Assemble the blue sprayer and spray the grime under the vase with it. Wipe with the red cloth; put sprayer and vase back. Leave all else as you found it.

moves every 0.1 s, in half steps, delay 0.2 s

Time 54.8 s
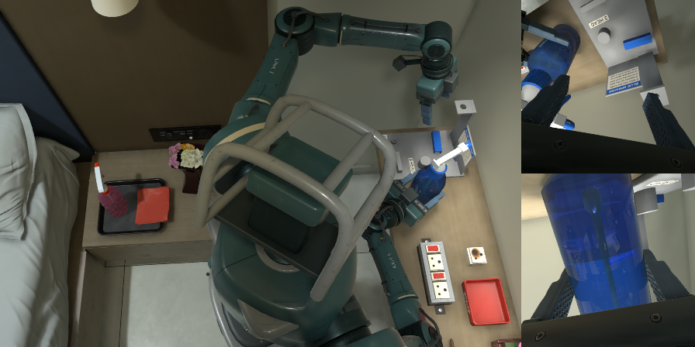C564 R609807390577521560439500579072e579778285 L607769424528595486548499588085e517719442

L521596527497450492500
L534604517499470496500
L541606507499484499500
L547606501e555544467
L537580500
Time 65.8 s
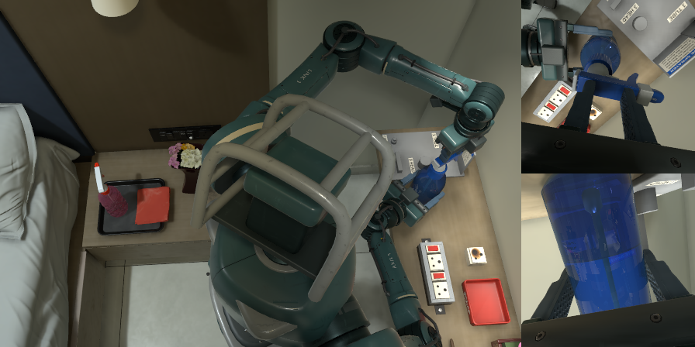C564 R609807390577521560439500579072e579778285 L609766390501600500585499553030e544713427

L500464500499500499535
L499470499
hold
hold
hold
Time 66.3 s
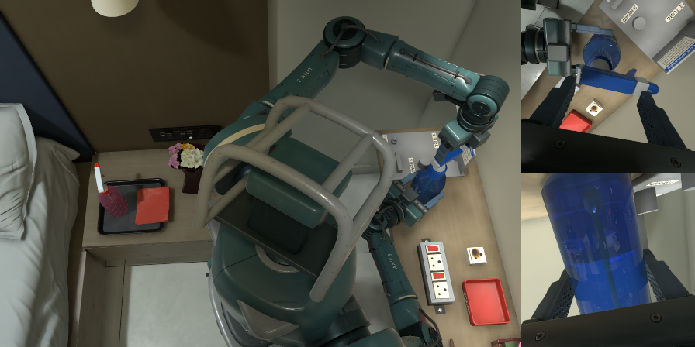C564 R609807390577521560439500579072e579779285 L609761390500600500585500553075e544710427

hold
hold
L493462504501494501532
L480430511501482501500
L455442525500458500500
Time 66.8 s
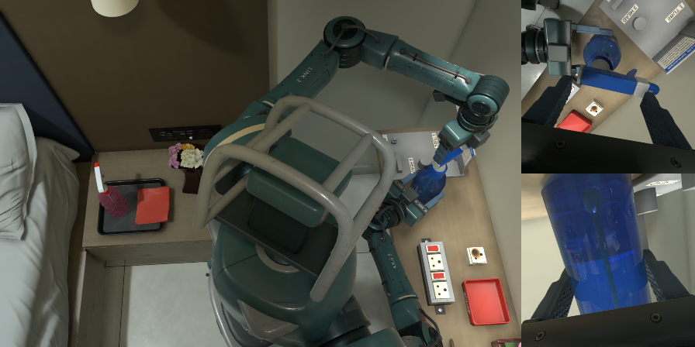C564 R609807390577521560439500579072e579779285 L609760390500600500585501553079e544710427

R500496500 L432476540501434501500
R500480500 L422492547501422501500e431490547
R500462500 L419494547501422501500
R499452499 L417494544503422503500
R497452494500498500500 L418496545501420504500
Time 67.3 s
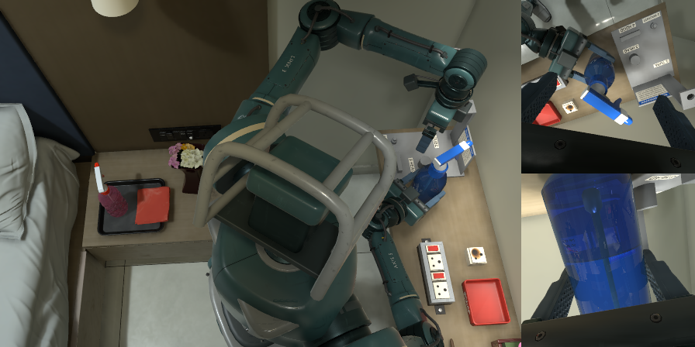C564 R609804390577521560439500579072e579778285 L594750399499600500547500588110e532705435

R489448486500496500500 L421500545500420503500
R480450475501492499500 L419510544500422503500
R472460463501488499500e523494452 L419530544500422503500e408514521
R465474453501484499500e523494443 L419550544500422503500
R460488449501484499500e516498436 L422566544500422503500
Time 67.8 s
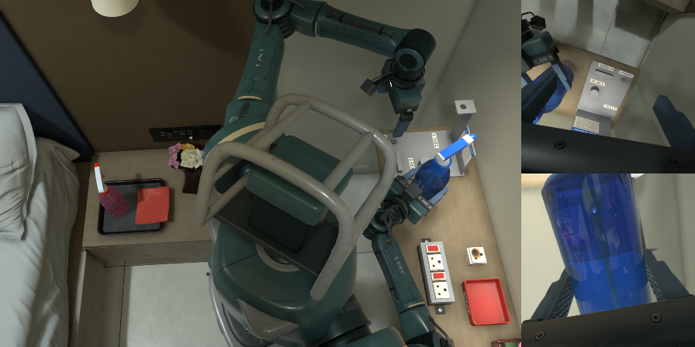C564 R605791384573521564434500575072e585776277 L569752412497600499468500595110e504707445

R458498446500484500500e508500435 L422576544500424503500
R456500448500482500500e507496434 L424578542500424503500
R459498451501484499500e506494438 L429572540499430501500
R475500469501490499500 L455546525500456500500
hold
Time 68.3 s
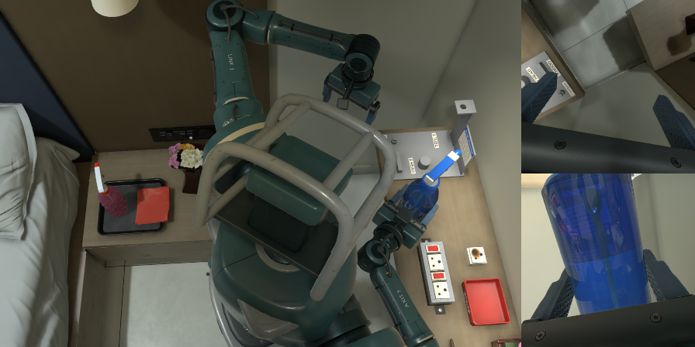C564 R595789371563521574424500565072e588776262 L550770422497600496417500556110e482713445

R500500500
hold
B499500501
L500500500500500500500 B492499507
B478497517
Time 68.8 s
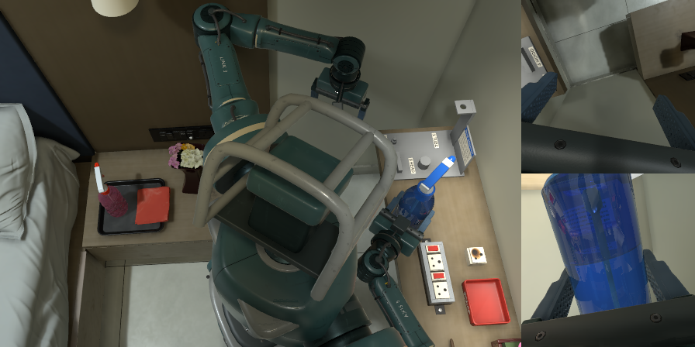C564 R593789369561521576422500563072e588775258 L546774424498600496411500546110e475715444

L496498499 B463495528
B452494537
B445493542
B444492543
B447492540
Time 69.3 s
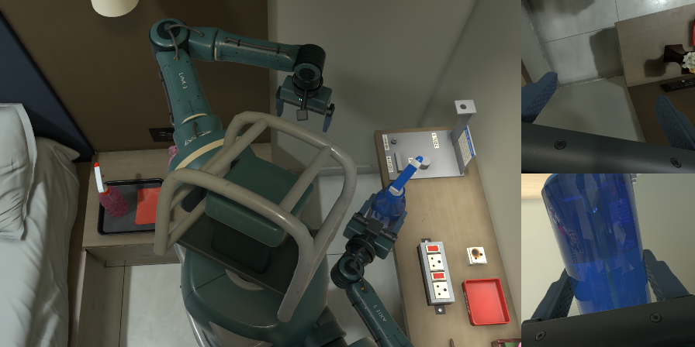C564 R572789368554521582417500555072e580775257 L520774418498600495407500537110e452715434

B455493535
B468496526
B483498514
B495501505
B498506505
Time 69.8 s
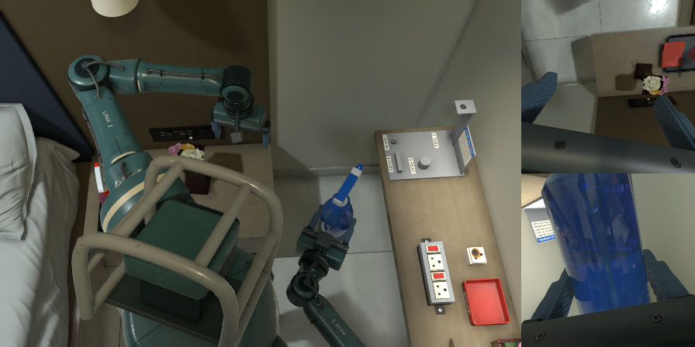C564 R544789362543520588410500544072e564775253 L486773406499600496403500525110e414715411

B493513511
B487520517
B483525522
B480529526
B478532529
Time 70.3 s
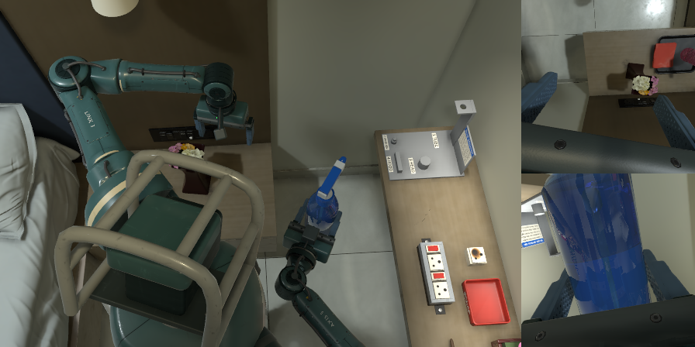C564 R534789368539521590408500540072e559775258 L474773409499600495402500521110e403715410

B477533531
B477533531
B478532529
B480530527
B483526523
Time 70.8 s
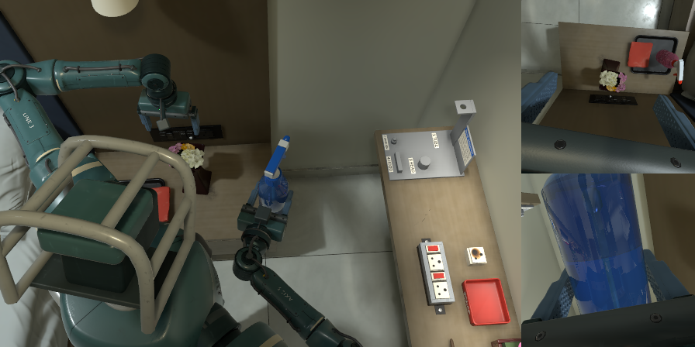C564 R504789381529521593405500530072e542775275 L441774416499600495400500510110e370715408

B486521519
B490515513
B495508508
hold
hold
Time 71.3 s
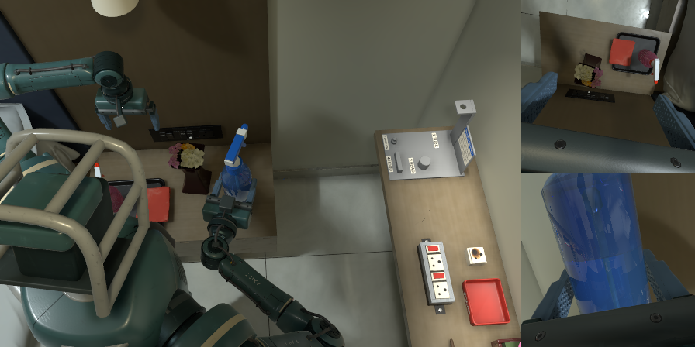C564 R484789388522521595403500523072e527775286 L417774418500600495400500502110e345715404

hold
hold
hold
R500500500 L500502500
R500506500e500506500 L500506500e500506500
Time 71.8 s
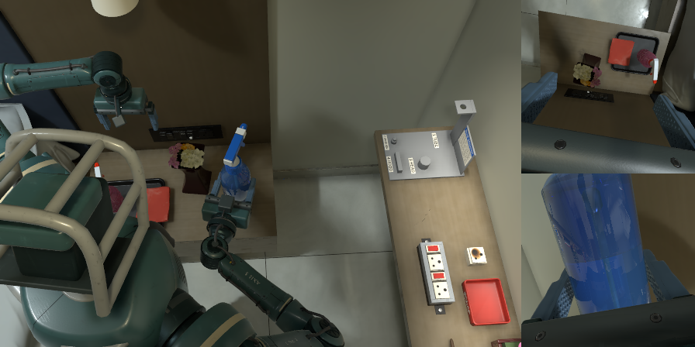C564 R484789388522521595403500523072e528775286 L418774418500600495400500502110e345715404

R500514500e500516500 L500514500e500516500
R499524499e500526500 L500524500e500526500
R500530500e500532500 L500532500e500534500
R500536500e500538500 L500538500e500538500
R500544500e499542499 L500546500e500540500
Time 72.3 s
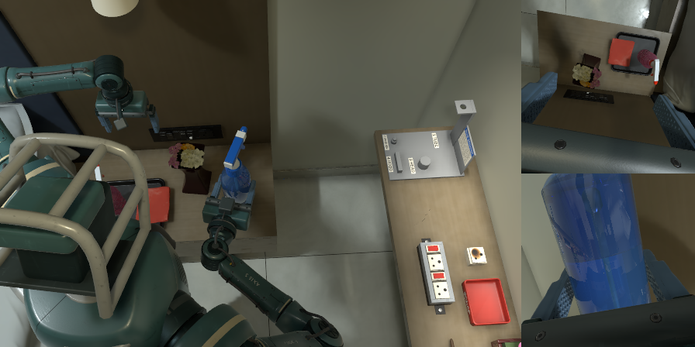C564 R484794388522521595403500523072e528778286 L418778418500600495400500502110e345718405

R500550500e497544497 L500550500e500542500
R500546500e499542499 L500548500e500542500
R500540500e500540500 L500540500e500540500
R499538499e500540500 L500538500e500540500
R500538500e500540500 L499540499e500540500
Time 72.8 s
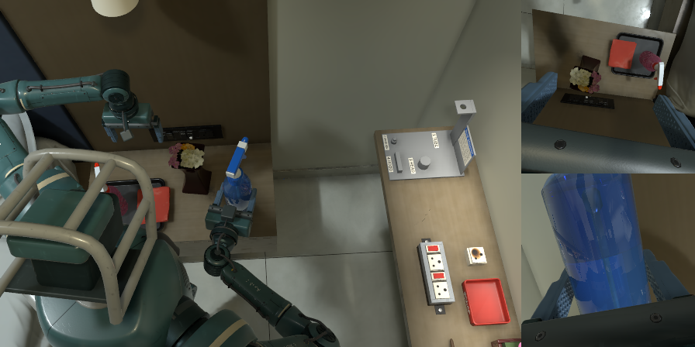C564 R484806388522521595403500523072e527789286 L418790418500600495400500502110e345729405

R500536500e501540501 L499538499e500540500
R500538500e501540501 L500540500e500542500
R500542500e500542500 L500542500e500542500
R500540500e500542500 L500542500e500542500
R500540500e500542500 L500542500e500542500
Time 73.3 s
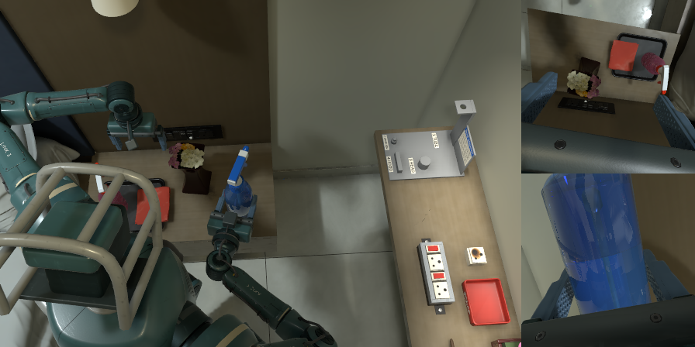C564 R484817388522521595403500523072e527800286 L418801418500600495400500502110e345740405

R500538500e500542500 L500540500e500542500
R500542500e500542500 L500542500e500542500
R499540499e500542500 L500540500e500542500
R499540499e500542500 L500542500e500542500
R500538500e500542500 L500540500e500542500
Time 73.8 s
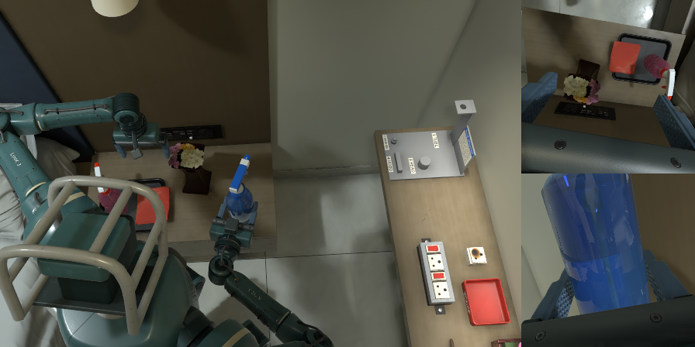C564 R484830388522521595403500523072e527814286 L418814418500600495400500502110e345754405

R500540500e500542500 L500542500e500542500
R500540500e500542500 L500542500e500542500
R500542500e500542500 L499542499e500542500
R500540500e500542500 L499540499e500542500
R500542500e500542500 L500542500e500542500
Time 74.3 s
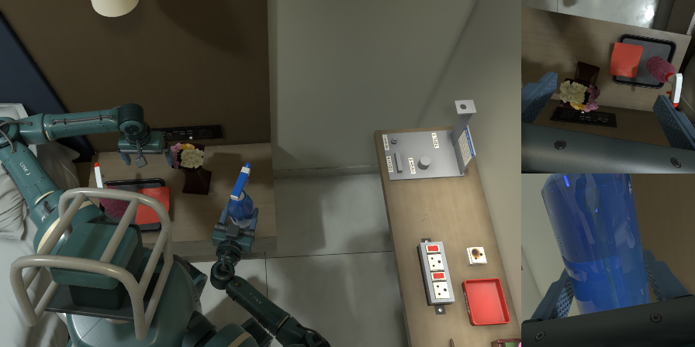C564 R484840388522521595403500523072e527823286 L418824418500600495400500502110e345763405

R500538500e500540500 L500540500e500542500
R500538500e500540500 L500540500e500540500
R499538499e500540500 L500540500e500540500
R500540500e500540500 L500540500e500540500
R500536500e501540501 L500538500e500538500
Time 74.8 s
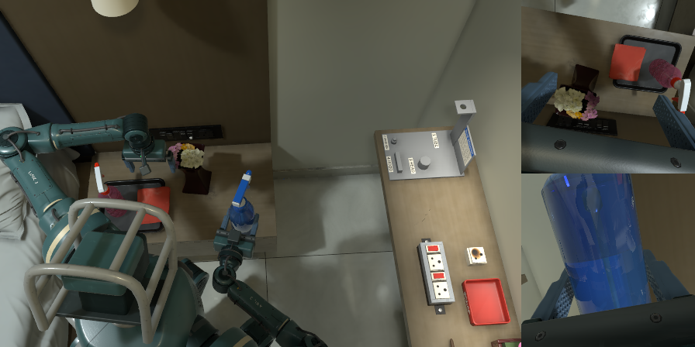C564 R484851388522521595403500523072e527835286 L418835418500600495400500502110e345774405

R500534500e503540500 L500536500e500540500
R501530499e504538501 L500530500e500540500
R501522499e504530501 L499524499e500532500
R500512500e501518501 L500514500e500518500
hold
